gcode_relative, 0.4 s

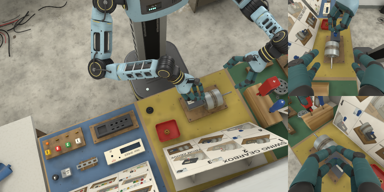R 527 3 139, 50 50 -71, 71 -71 0, 0, tips 19 -6 131, 19 7 131, -19 7 131, -19 -6 131. L 519 159 199, 0 -68 -73, -100 0 0, 82, tips 19 49 131, 19 -49 131, -19 -49 131, -19 49 131. Base. Camera 826 -289 1165, -35 7 -93, 35 93 -7

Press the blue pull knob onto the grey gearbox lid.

T1 G91 G1 X-45.5 Y-34.8 Z37.2 A0.0 B0.0 C0.0 S44.4
T1 M100 (thumb) 0.0 -31.2 1.8
T1 M100 (index) 0.0 32.5 2.3
T1 M100 (middle) 0.0 29.5 1.6
T1 M100 (ring) 0.0 -29.4 1.5
T2 G91 G1 X-0.9 Y0.0 Z0.5 A0.0 B0.0 C0.0 S82.1
